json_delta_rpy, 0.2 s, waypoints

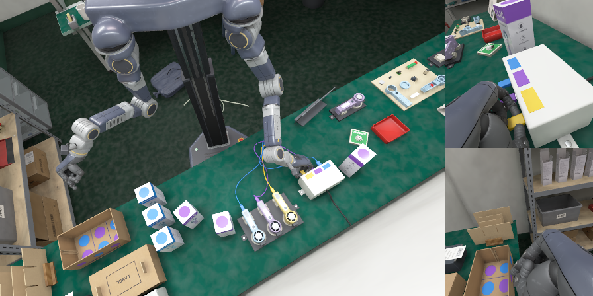R 420 -524 306, 71 -3 -71, -6 -100 -1, 0, tips 21 44 80, 17 46 124, 7 44 74, -10 40 66, -22 39 60. L 462 400 32, 38 14 -91, 32 -95 -1, 4, tips 17 -34 106, 18 -60 109, 6 -45 62, -10 -43 56, -22 -42 50. Base. Camera 775 95 1111, -44 -4 -90, 15 98 -12

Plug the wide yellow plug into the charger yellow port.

{"right": {"position": {"x": -0.9, "y": -0.4, "z": 0.1}, "thumb": {"thumb_x": 0.0, "thumb_y": 0.1, "thumb_z": -0.1}, "index": {"index_x": -0.7, "index_y": 1.9, "index_z": 1.0}, "middle": {"middle_x": 0.0, "middle_y": 0.0, "middle_z": -0.1}, "ring": {"ring_x": -0.1, "ring_y": -0.6, "ring_z": 0.7}, "little": {"little_x": -0.4, "little_y": 0.2, "little_z": 0.1}}, "left": {"position": {"x": 0.1, "y": -0.8, "z": 0.6}, "rotation": {"roll": -0.3, "pitch": -0.4, "yaw": 0.0}, "grip": 0.05, "thumb": {"thumb_x": 0.0, "thumb_y": 2.0, "thumb_z": 0.0}, "index": {"index_x": 0.0, "index_y": -1.0, "index_z": 0.0}, "middle": {"middle_x": 0.0, "middle_y": 0.0, "middle_z": -0.1}, "ring": {"ring_x": -0.1, "ring_y": 0.2, "ring_z": 0.3}, "little": {"little_x": -0.4, "little_y": 0.0, "little_z": -0.3}}, "base": {"forward": -0.3, "left": -0.1, "turn_left": 0.0}}
